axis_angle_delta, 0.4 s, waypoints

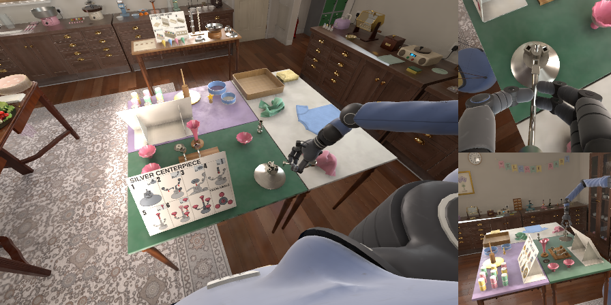R 518 -574 127, 22 34 -91, 83 -56 -1, 3, tips 0 -13 158, 15 12 160, -15 12 160. Base. Head -24 49. Camera 122 -68 892, 60 -25 -76, -41 -91 -2

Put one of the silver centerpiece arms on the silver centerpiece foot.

position: 0.6 0.8 -0.2; rotation: -0.69 0.73 0.05 0.7; gripper: 0.0; thumb: 0.0 1.6 -1.1; index: 0.0 -1.4 -0.7; middle: 0.0 -1.5 -0.9
base: 0.0 0.0 0.0
